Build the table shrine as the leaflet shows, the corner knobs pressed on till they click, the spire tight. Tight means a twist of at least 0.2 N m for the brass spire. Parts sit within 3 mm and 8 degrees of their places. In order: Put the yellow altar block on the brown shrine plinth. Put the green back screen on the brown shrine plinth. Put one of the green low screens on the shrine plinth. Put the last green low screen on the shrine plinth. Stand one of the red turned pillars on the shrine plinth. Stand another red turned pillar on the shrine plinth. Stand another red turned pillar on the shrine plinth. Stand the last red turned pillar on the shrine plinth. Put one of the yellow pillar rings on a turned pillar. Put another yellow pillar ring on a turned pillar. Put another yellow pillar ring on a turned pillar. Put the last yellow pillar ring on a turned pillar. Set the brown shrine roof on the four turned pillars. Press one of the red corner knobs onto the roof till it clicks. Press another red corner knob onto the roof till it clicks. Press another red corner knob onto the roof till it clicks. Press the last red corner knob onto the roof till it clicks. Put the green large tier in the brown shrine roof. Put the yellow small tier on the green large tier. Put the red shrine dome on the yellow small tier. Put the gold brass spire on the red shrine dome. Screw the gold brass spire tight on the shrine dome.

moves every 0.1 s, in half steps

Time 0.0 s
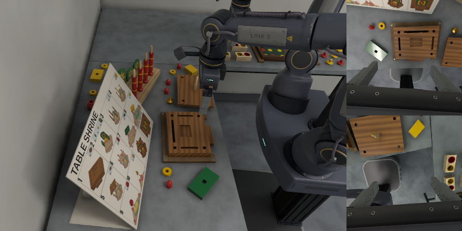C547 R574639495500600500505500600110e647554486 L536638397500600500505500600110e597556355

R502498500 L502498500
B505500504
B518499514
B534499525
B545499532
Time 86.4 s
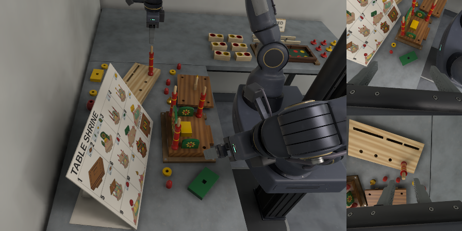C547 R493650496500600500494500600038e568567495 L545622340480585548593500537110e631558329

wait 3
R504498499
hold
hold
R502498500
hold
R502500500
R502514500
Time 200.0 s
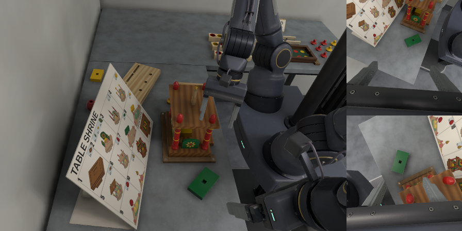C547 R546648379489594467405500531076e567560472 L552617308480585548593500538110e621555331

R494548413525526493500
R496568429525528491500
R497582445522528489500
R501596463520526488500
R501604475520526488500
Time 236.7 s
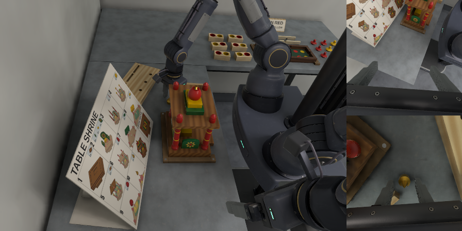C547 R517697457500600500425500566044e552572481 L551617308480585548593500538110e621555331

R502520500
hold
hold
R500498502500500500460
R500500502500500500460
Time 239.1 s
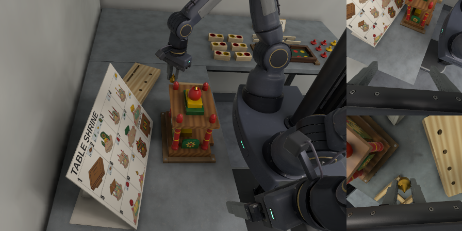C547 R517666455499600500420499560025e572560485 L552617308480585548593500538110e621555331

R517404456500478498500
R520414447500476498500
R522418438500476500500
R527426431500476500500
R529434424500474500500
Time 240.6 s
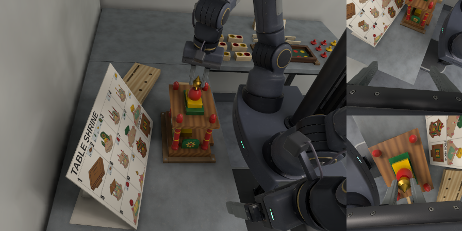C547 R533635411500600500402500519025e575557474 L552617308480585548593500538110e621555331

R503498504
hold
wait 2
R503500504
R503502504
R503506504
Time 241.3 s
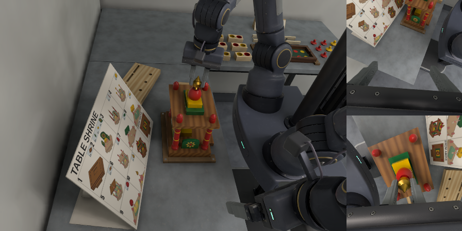C547 R533636411500600500402500519025e575557474 L552617308480585548593500538110e621555331

R503508504
R500510502
R500508502
R502504502
hold
hold
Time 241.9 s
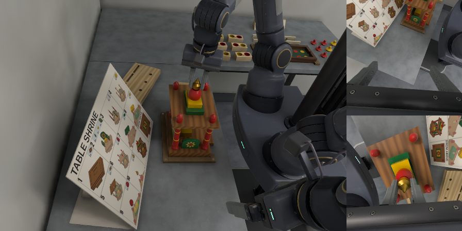C547 R533638411500600500402500519025e574557474 L552617308480585548593500538110e621555331

R502500502500526500500
R502500502500554500500
R502500502500582500500
R502500502500602500500
R502500502500612500500
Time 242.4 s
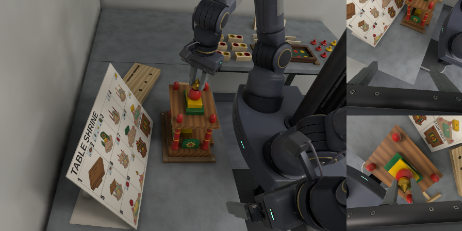C547 R533638411500600500426500568025e576556472 L552617308480585548593500538110e621555331

R502500502500614500500
R502500502500614500500
R502502502500616500500
R502502502500614500500
R502502502500612500500
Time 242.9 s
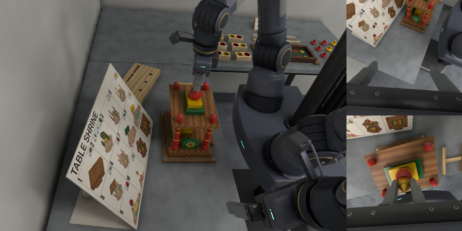C547 R533638411500600500520500598025e579554469 L552617308480585548593500538110e621555331

R502502500500616500500
R502502500500616500500
R502502502500614500500
R502502502500612500500
R500502502500614500500
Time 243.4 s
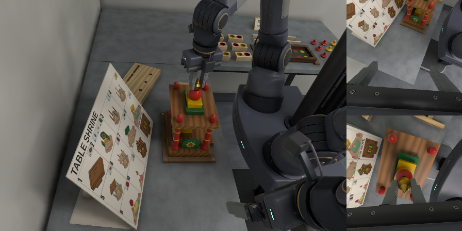C547 R533638411500600500595500532025e582553465 L552617308480585548593500538110e621555331

R500502502500612502500
R500502502500594502500
R502502502500570500500
R502500502500540500500
hold
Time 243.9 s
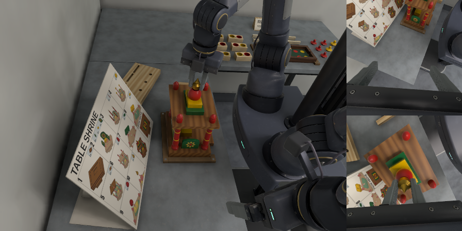C547 R533638411500600500592500461025e585552463 L552617308480585548593500538110e621555331

hold
hold
R502502502500500500512
hold
hold
hold
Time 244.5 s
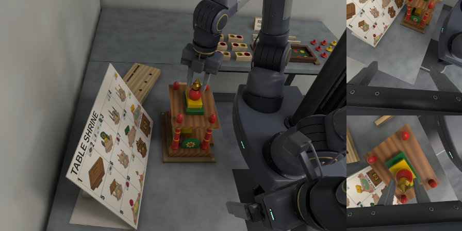C547 R533638411500600500591500459037e585552463 L552617308480585548593500538110e621555331

R500498502500488500500
R500498502500466500500
R502498502500438500500
R503498504498410500500
R503498504498392500500
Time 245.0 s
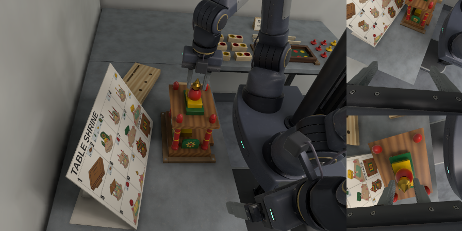C547 R533638411500600500600500491037e583553464 L552617308480585548593500538110e621555331

R502500502500388500500
R502500502500386500500
R502500502500388500500
R501498504500386500500
R502498502500386500500
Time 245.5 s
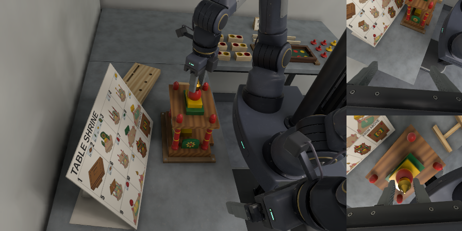C547 R533638411500600500560500580037e580554468 L552617308480585548593500538110e621555331

R502498502500388500500
R502500502500390500500
R502500502500386500500
R503500504500386500500
R503498504500388500500
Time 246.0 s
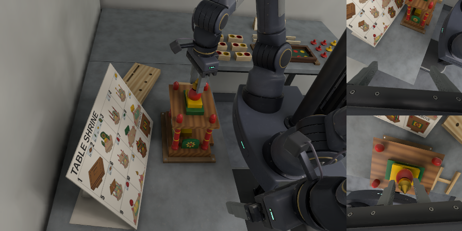C547 R533638411500600500453500588037e577555471 L552617308480585548593500538110e621555331

R502498502500388500500
R502498502500386500500
R502500502500386500500
R502500502500388500500e481510516
R502500502500390500500
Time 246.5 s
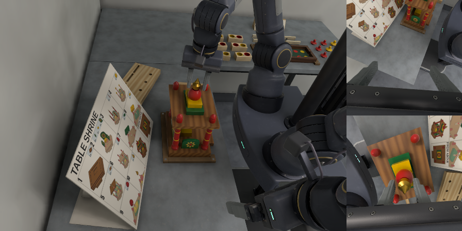C547 R533638411500600500401500516037e573557474 L552617308480585548593500538110e621555331

R501498504500388500500
R503498504500386500500
R502498502500388500500
R502500502500388500500
R502500502500386500500
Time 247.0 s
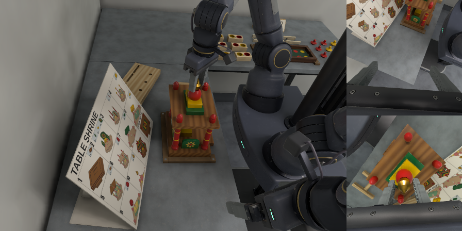C547 R533638411500600500444500417037e569560477 L552617308480585548593500538110e621555331

R502500502500388500500
R502498502500388500500
R502498502500390500500
R503498504500400500500
R503500504500422500500
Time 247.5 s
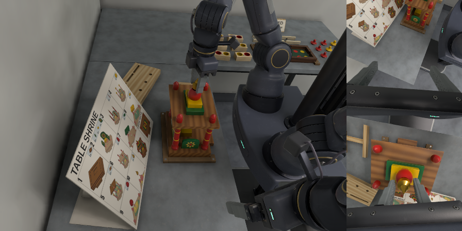C547 R533638411500600500531500405037e564563481 L552617308480585548593500538110e621555331

R502500502500450500500
R502500502500478500500
hold
R502498502
R502498502500500500463
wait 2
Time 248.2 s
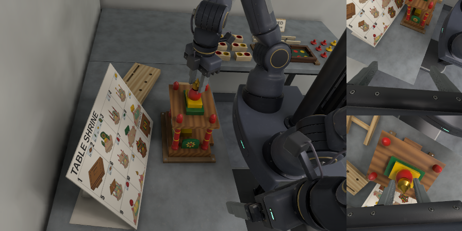C547 R533638411500600500558500419037e563564482 L552617308480585548593500538110e621555331

hold
hold
hold
hold
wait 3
R502500502498522500500
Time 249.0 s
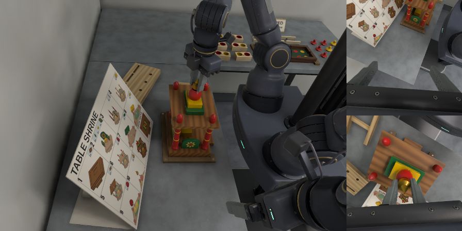C547 R533638411500600500558500419025e563564482 L552617308480585548593500538110e621555331

R502500502498550500500
R502500502500580500500
R502500502500600500500
R502500502500610500500
R502498502500610500500
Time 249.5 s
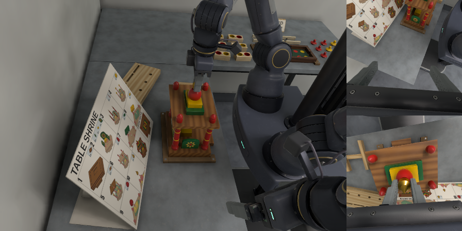C547 R533638411500600500490500401025e567561479 L552617308480585548593500538110e621555331

R502498502500614500500
R502498502500614500500
R502498502500612500500
R502498502500612500500
R502498502500612500500
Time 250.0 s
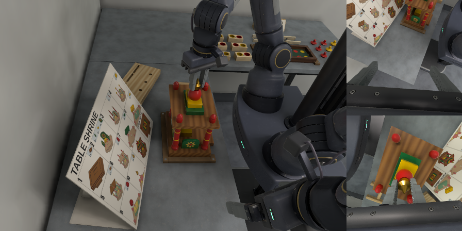C547 R533638411500600500414500449025e572558475 L552617308480585548593500538110e621555331

R502498502500612502500
R502498502500610500500
R503498504500612500500
R501498504500614500500
R502498502500614500500
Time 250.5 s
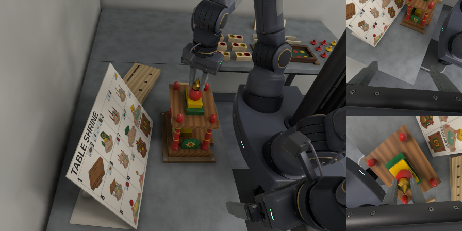C547 R533638411500600500412500547025e576556472 L552617308480585548593500538110e621555331

R502498502500612500500
R502498502500614500500
R502498502500612500500
R502498502500612500500
R502498502500614500500
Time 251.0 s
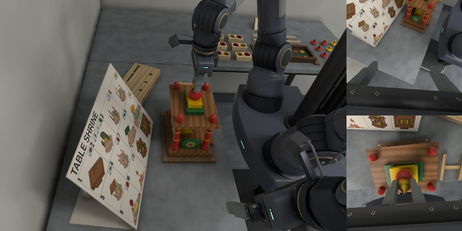C547 R533639411500600500505500600025e579554469 L552617308480585548593500538110e621555331

R502498502500612500500
R502498502500614500500
R502498502500610500500
R503498504500614500500
R503498504500614500500
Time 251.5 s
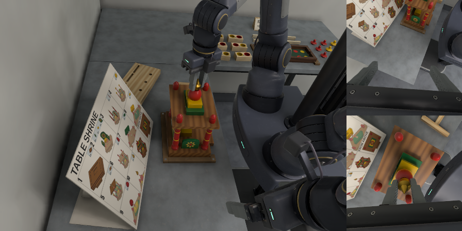C547 R533639411500600500588500548025e582553466 L552617308480585548593500538110e621555331

R502498502500612500500
R502498502500610500500
R502498502500592500500
R502498502500566500500
R502498502500534500500
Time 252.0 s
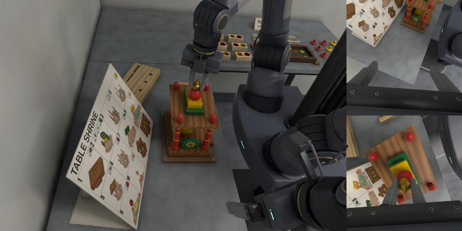C547 R533639411500600500593500464025e585552463 L552617308480585548593500538110e621555331

hold
hold
R502496502500500500512
hold
hold
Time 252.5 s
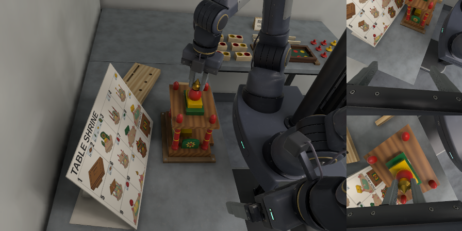C547 R533638411500600500591500459032e585552463 L552617308480585548593500538110e621555331

R503498504
R503500504500496500500
R501500504500476500500
R502500502500452500500
R502498502500424500500
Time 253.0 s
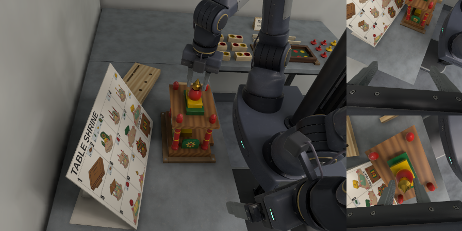C547 R533638411500600500597500476037e584552463 L552617308480585548593500538110e621555331

R502498502500402500500
R502498502500390500500
R502500502500388500500
R501500504500388500500
R501498504500388500500
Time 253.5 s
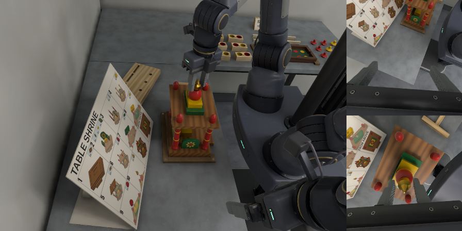C547 R533638411500600500575500566037e581553467 L552617308480585548593500538110e621555331

R502498502500388500500
R502498502500386500500e483508516
R502500502500388500500
R502500502500388500500
R502498502500388500500
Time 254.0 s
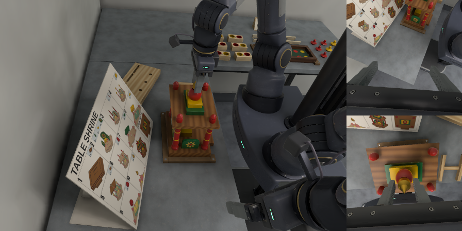C547 R533638411500600500482500598037e578555470 L552617308480585548593500538110e621555331

R502498502500388500500
R502498502500388500500
R502500502500386500500
R502498502500388500500
R503498504500386500500
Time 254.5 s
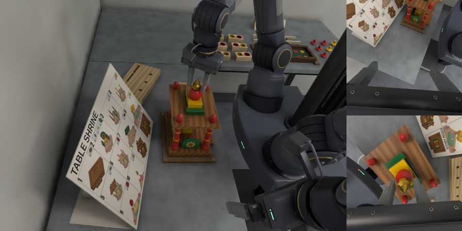C547 R533638411500600500407500536037e575557473 L552617308480585548593500538110e621555331

R503498504500388500500
R500500502500386500500
R500500502500388500500
R502498502500390500500
R502498502500388500500
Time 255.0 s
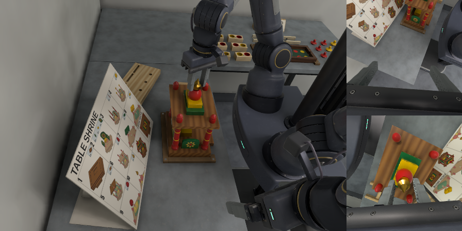C547 R533638411500600500421500439037e571559476 L552617308480585548593500538110e621555331

R502498502500386500500
R502498502500388500500
R502498502498390500500
R502500502498386500500
R503500504500392500500
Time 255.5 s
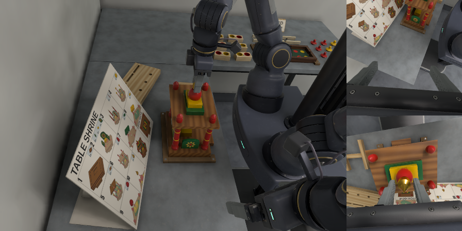C547 R533638411500600500511500401037e566562480 L552617308480585548593500538110e621555331

R502498502500408500500
R502498502500434500500e482514512
R502498502500464500500
hold
hold
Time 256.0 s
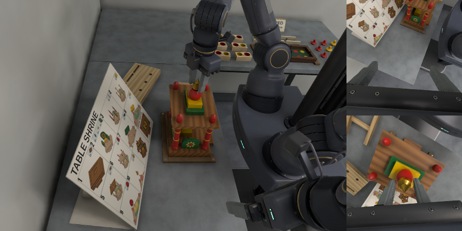C547 R533638411500600500558500419037e563565482 L552617308480585548593500538110e621555331

R502500502500502502463
hold
R502498502498500500500
hold
R502498502500500500500
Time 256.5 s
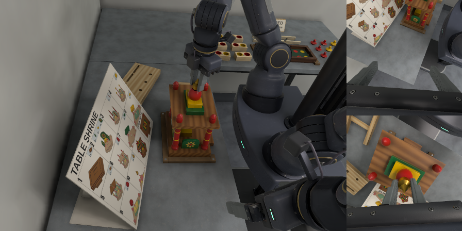C547 R533638411500600500558500419025e563564482 L552617308480585548593500538110e621555331

hold
hold
hold
R502498502500522500500
R502498502500550500500
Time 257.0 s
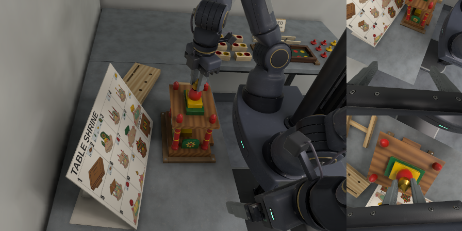C547 R533638411500600500549500413025e563564482 L552617308480585548593500538110e621555331

R502500502500578500500
R502500502500600500500
R502500502500612500500
R502500502500614500500
R500500502500614500500
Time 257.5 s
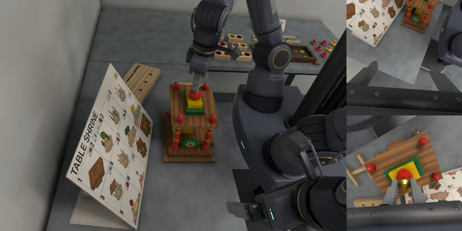C547 R533638411500600500460500408025e568561478 L552617308480585548593500538110e621555331

R502500502500614500500
R502500502500612500500
R502500502500610500500
R502500502500614500500
R502500502500612500500
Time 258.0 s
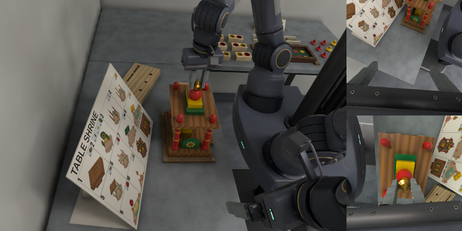C547 R533638411500600500401500487025e573558475 L552617308480585548593500538110e621555331

R502500502500612500500
R502500502500612500500
R502500502500610500500
R502500502500612500500
R502500502500614500500
